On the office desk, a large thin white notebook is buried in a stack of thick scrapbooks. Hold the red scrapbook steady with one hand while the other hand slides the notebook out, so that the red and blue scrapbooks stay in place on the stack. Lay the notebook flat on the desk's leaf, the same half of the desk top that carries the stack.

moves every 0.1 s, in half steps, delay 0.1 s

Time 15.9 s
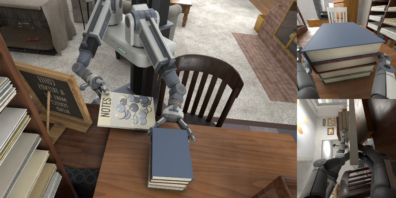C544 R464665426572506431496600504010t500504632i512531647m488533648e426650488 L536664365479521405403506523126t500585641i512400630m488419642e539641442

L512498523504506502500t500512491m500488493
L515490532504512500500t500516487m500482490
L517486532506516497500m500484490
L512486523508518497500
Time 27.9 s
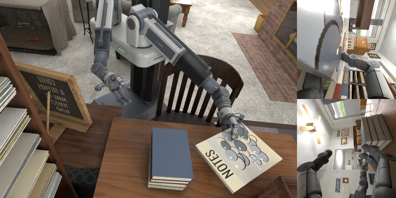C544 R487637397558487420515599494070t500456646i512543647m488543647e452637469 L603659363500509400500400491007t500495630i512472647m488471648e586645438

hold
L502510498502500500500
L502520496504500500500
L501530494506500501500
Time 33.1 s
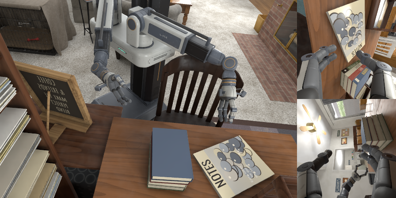C544 R487637397558487420515599494070t500456646i512543647m488543647e452637469 L603657389501571430500430429047t500532645i512468647m488469647e583613446

hold
hold
hold
hold
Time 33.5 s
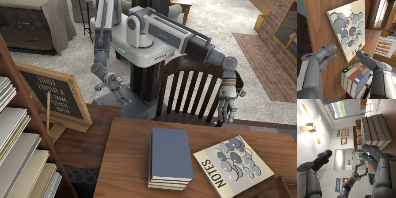C544 R487637397558487420515599494070t500456646i512543647m488543647e452637469 L603658389501571430500430429046t500532645i512468647m488469647e583613446

hold
hold
hold
hold
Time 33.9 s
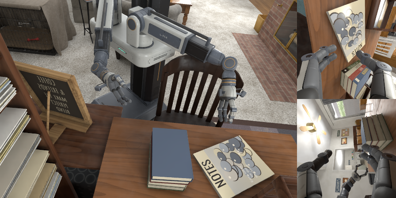C544 R487637397558487420515599494070t500456646i512543647m488543647e452637469 L603658389501571430500430429046t500532645i512468647m488469647e583613446

done
